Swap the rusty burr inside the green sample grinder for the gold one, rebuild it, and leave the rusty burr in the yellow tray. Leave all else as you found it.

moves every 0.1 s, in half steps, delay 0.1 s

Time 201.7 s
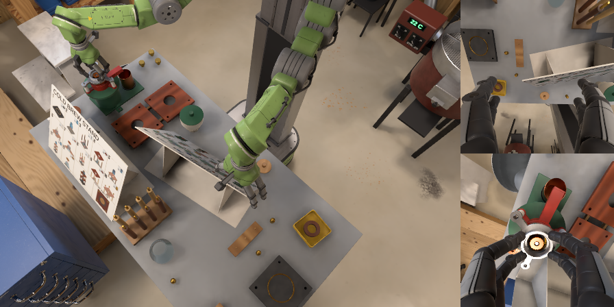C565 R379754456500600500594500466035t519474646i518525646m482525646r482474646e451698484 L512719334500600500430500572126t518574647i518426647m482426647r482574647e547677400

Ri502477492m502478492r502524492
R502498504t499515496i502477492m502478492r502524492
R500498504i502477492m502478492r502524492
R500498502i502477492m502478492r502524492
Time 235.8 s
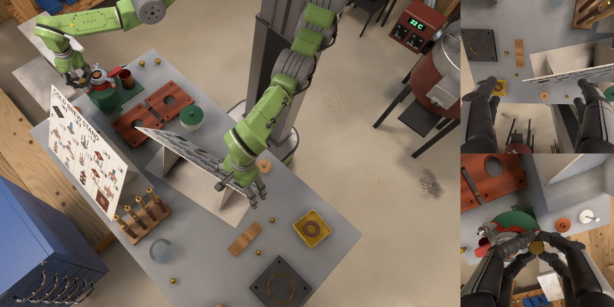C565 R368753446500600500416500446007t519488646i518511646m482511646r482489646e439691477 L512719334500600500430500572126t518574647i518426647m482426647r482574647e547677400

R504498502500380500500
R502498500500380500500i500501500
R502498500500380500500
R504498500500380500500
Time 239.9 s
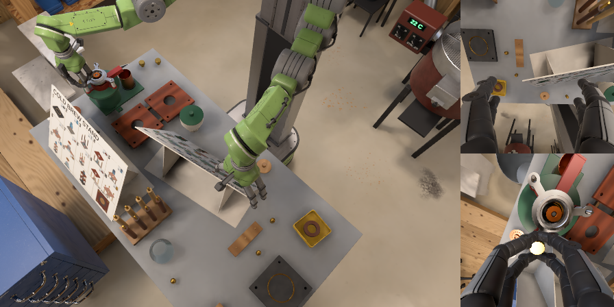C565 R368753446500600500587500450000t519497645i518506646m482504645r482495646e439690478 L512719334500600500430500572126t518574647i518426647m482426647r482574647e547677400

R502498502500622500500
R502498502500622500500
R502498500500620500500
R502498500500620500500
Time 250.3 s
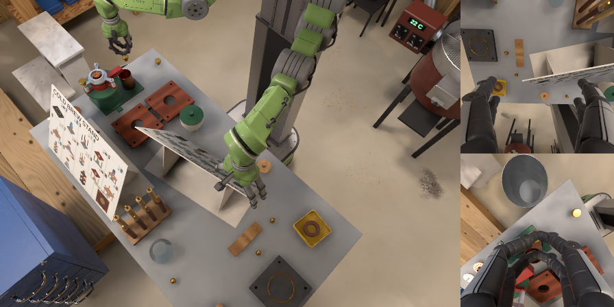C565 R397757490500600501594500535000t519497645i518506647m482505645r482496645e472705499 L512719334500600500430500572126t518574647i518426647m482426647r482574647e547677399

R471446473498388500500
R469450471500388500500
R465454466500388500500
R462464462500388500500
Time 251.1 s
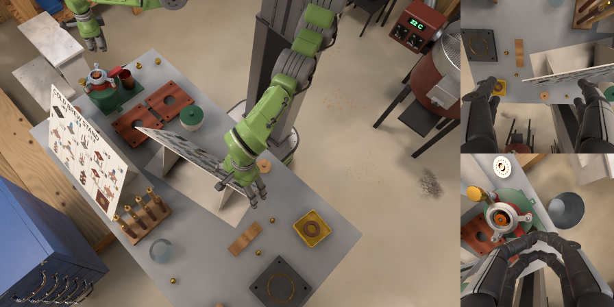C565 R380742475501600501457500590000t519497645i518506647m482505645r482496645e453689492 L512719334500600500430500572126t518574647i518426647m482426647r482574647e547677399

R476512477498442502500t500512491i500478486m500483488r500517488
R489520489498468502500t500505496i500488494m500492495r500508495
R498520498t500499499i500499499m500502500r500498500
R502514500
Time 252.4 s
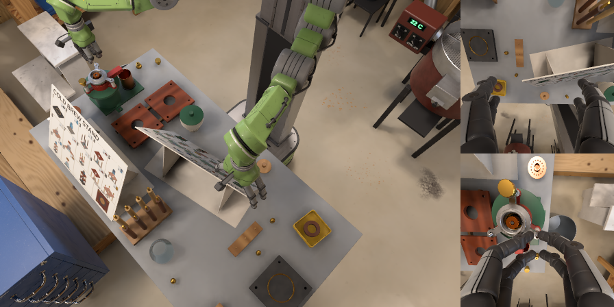C565 R375747470500600500426500567004t519488646i518508647m482510647r482491647e450688490 L512719334500600500430500572126t518574647i518426647m482426647r482574647e547677400

R502500500m500496500r500503500
R506498503500502500500i500499499m500500499r500500499
R517490510500514500500i500503499m500504499r500496499
R530484521500530500500t500497500i500510500m500509500r500491500
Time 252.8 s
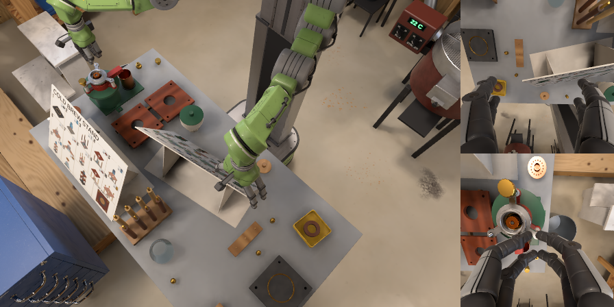C565 R376747470500600500426500568005t519485647i518506647m482508647r482493647e450688490 L512719334500600500430500572126t518574647i518426647m482426647r482574647e547677400

R549488533500558500500t500496500i500513500m500511500r500488500
R562496541500584500500
R566506545500598500500
R566512545500604498500
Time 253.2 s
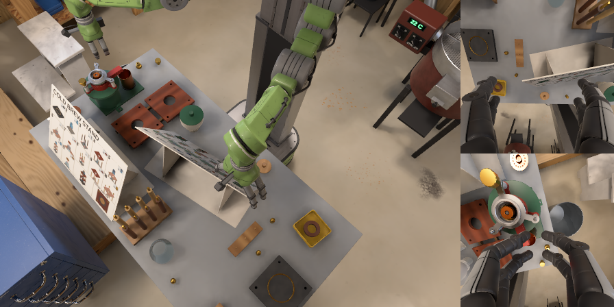C565 R386745477499600500467500595020t519481647i518517646m482518646r482482646e463694495 L512719334500600500430500572126t518574647i518426647m482426647r482574647e547677400

R562524543500604498500
R558534540500604498500
R556546538500604498500
R554550538500602498500
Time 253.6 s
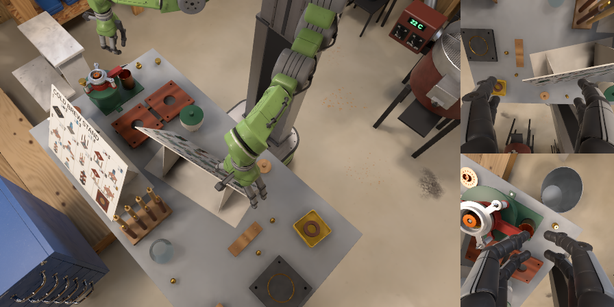C565 R399750486499600500543501590022t519481647i518519646m482519646r482481646e476702499 L512719334500600500430500572126t518574647i518426647m482426647r482574647e547677399

R554552538500602498500
R554552538502602498500
R555552536502604500500
R555552536500602500500
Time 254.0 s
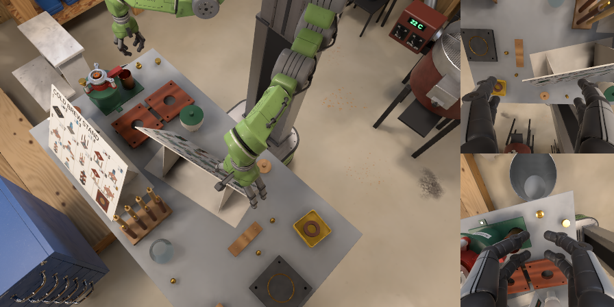C565 R409760493500600500589500545022t519481647i518519646m482519646r482481646e485708501 L512719334500600500430500572126t518574647i518426647m482426647r482574647e547677399

R552552538500602500500
R553552536500602500500
R551548533500598500500
R543546531500584500500
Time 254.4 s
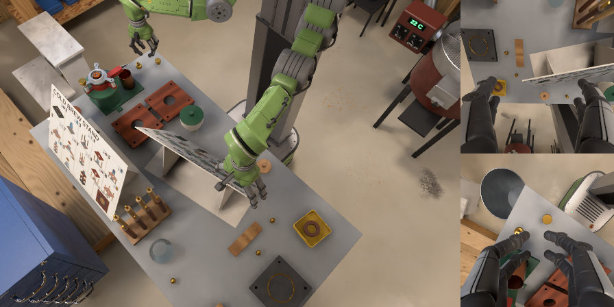C565 R422773501500600500593500462022t519481647i518519646m482519646r482481646e500713502 L512719334500600500430500572126t518574647i518426647m482426647r482574647e547677399

R528540521500556500500
R517536510500528498500
R506526505502510500500
R502518502
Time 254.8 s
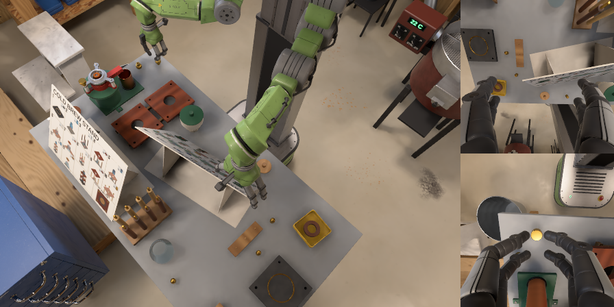C565 R427781505501600500573499432022t519481647i518519646m482519646r482481646e504714502 L512719334500600500430500572126t518574647i518426647m482426647r482574647e547677399

R502508500500500500500
R502502500
R500498502
hold
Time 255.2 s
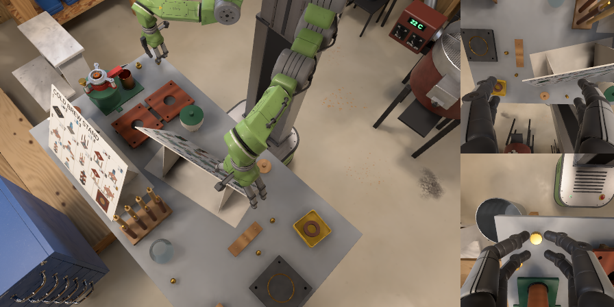C565 R427783505500600500573500432022t519481647i518519646m482519646r482481646e504714502 L512719334500600500430500572126t518574647i518426647m482426647r482574647e547677399

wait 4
R502502502
R500514502
R500528502
R500532502
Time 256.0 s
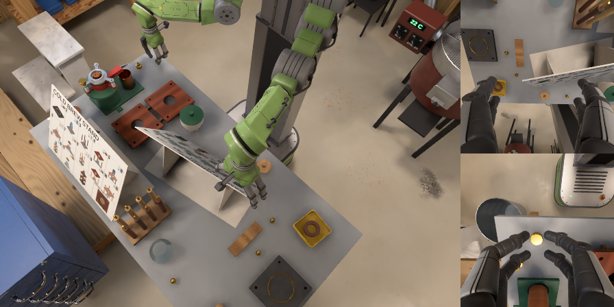C565 R427785505500600500573500432022t519481647i518519646m482519646r482481646e503715502 L512719334500600500430500572126t518574647i518426647m482426647r482574647e547677399

R500530500
R500522500
R504516500
R502506502
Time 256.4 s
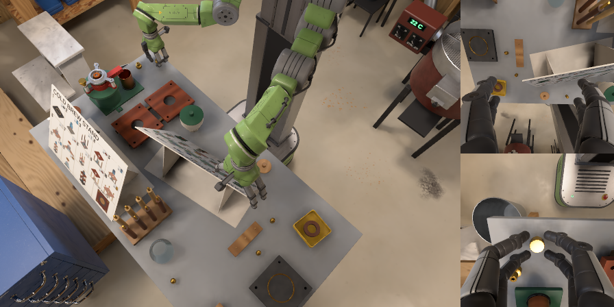C565 R427791505501600500573500432022t519481647i518519646m482519646r482481646e502715502 L512719334500600500430500572126t518574647i518426647m482426647r482574647e547677399

hold
hold
Rt500505500i500495500m500496500r500504500
hold
Rt500505500m500496500r500504500
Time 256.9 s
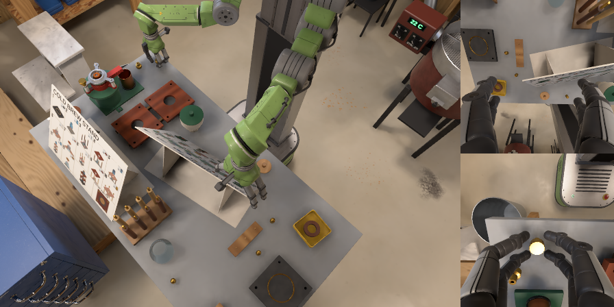C565 R427792505500600500573500432018t519483647i518517647m482518646r482482646e502715502 L512719334500600500430500572126t518574647i518426647m482426647r482574647e547677399

Rt500505500i500495500m500496500r500504500
Rt500505500i500495500m500496500r500504500
Rt500505500i500495500m500496500r500504500
Rt500505500i500495500m500496500r500504500
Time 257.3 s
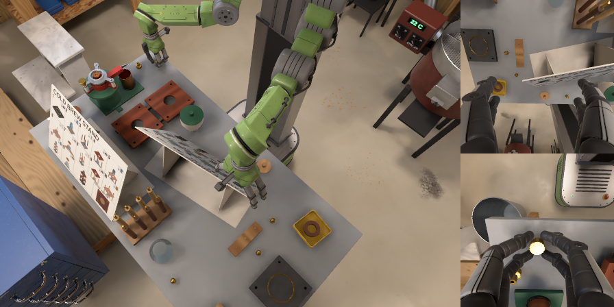C565 R427792505500600500573500432006t519489647i518511647m482513646r482487646e502715502 L512719334500600500430500572126t518574647i518426647m482426647r482574647e547677399

Rt500505500i500495500m500496500r500504500
Rt500505500i500495500m500496500r500504500
Ri500496500m500496500r500504500
Rm500495500r500505500
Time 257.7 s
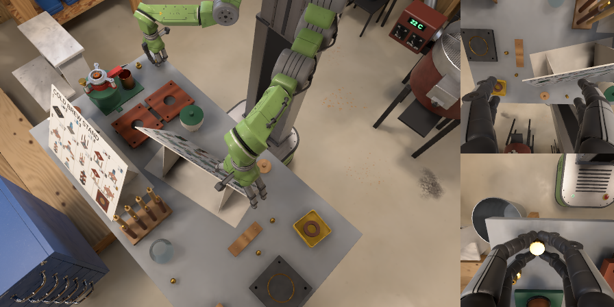C565 R427792505500600500573500432000t519494647i518508647m482509646r482490646e502715502 L512719334500600500430500572126t518574647i518426647m482426647r482574647e547677399

Rr500505500
Rt500517491i500476487m500479489r500521489
Rt499527483i500462474m500466476r500534476
Rt499531478i500457466m500460469r500539469
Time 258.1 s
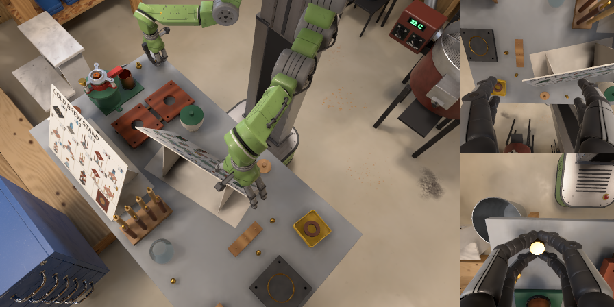C565 R427792505500600500573500432000t519496647i518506647m482505646r482495646e502715502 L512719334500600500430500572126t518574647i518426647m482426647r482574647e547677399

Rt499536471i500451454m500454458r500545458
Rt500533475i500453459m500458464r500542464
Rt500527481i500459469m500464473r500536473
Rt500527482
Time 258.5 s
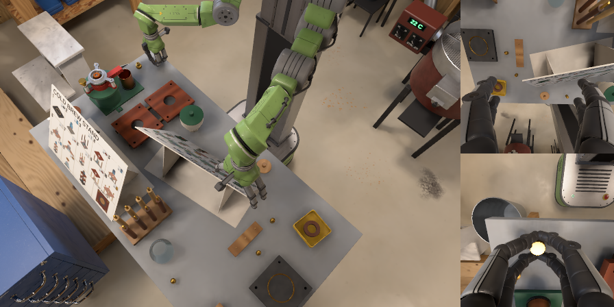C565 R427792505500600500573500432000t519497646i518506647m482505645r482496645e502715502 L512719334500600500430500572126t518574647i518426647m482426647r482574647e547677399

hold
hold
R500474502
R498448500500496500500
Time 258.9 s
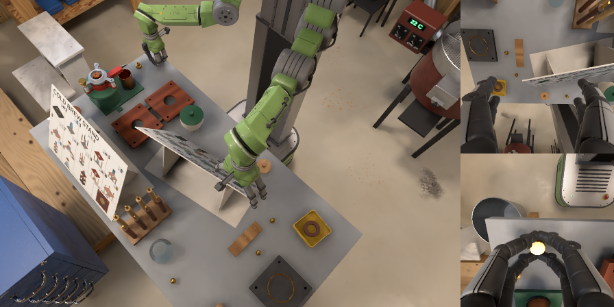C565 R427790505500600500573500432000t519497646i518506647m482505645r482495645e502715502 L512719334500600500430500572126t518574647i518426647m482426647r482574647e547677399

R489428493500478500500t499529480i500457466m500462470r500538470
R478422484500454500500t499532476i500454460m500458465r500541465
R463426472500424500500t499535472i500451454m500455459r500545459
R449436465500402498500t499536471i500449452m500454457r500546457
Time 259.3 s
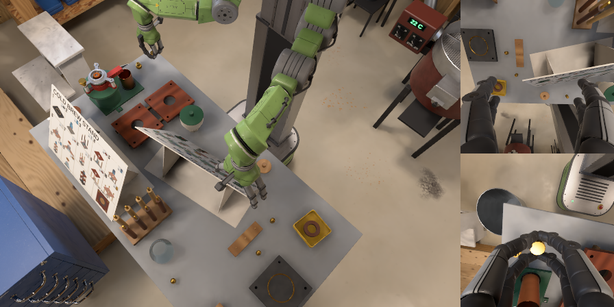C565 R423776503500600500587500451000t519497646i518506647m482505645r482496645e501714502 L512719334500600500430500572126t518574647i518426647m482426647r482574647e547677399

R442442462500392498500
R442442462498390500500i500449451
R442440460498388500500
R444440460500388500500
